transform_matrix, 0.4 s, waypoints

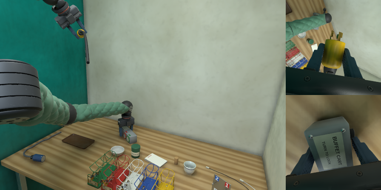R 743 -865 19, 1 0 -100, 4 -100 0, 73. L 614 -548 713, 23 -61 -76, -7 -79 61, 37. Camera -441 -297 747, 82 -48 -31, -49 -87 4
right matrix: 0.999 0.036 0.006 0.743 0.036 -0.999 0.000 -0.865 0.006 0.000 -1.000 0.019; gripper: 0.073
left matrix: 0.970 -0.075 0.232 0.614 0.085 -0.789 -0.609 -0.548 0.229 0.610 -0.759 0.713; gripper: 0.037

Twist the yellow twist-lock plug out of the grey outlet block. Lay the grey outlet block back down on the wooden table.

right matrix: 0.999 0.037 0.003 0.743 0.037 -0.999 0.000 -0.865 0.003 0.000 -1.000 0.018; gripper: 0.085
left matrix: 0.971 -0.073 0.229 0.614 0.084 -0.790 -0.608 -0.549 0.225 0.609 -0.760 0.713; gripper: 0.001
